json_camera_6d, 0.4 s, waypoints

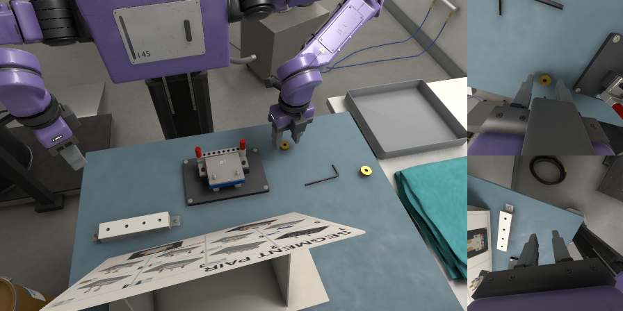R -333 3 613, 2 58 81, -65 -61 45, 30. L 136 -40 764, 2 58 82, -94 30 -19, 46. Base. Camera 1537, -2 -58 -81
{"right": {"position": [-0.333, 0.003, 0.613], "rotation": [-0.762, 0.535, -0.366, -0.648, -0.613, 0.452], "gripper": 0.030}, "left": {"position": [0.136, -0.040, 0.764], "rotation": [0.354, 0.760, -0.545, -0.935, 0.298, -0.192], "gripper": 0.046}, "base": [0.000, 0.000, 0.000]}

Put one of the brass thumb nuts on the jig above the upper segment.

{"right": {"position": [-0.333, 0.003, 0.613], "rotation": [-0.755, 0.543, -0.368, -0.656, -0.608, 0.448], "gripper": 0.030}, "left": {"position": [0.137, -0.029, 0.779], "rotation": [0.354, 0.759, -0.546, -0.935, 0.298, -0.192], "gripper": 0.046}, "base": [0.000, 0.000, 0.000]}
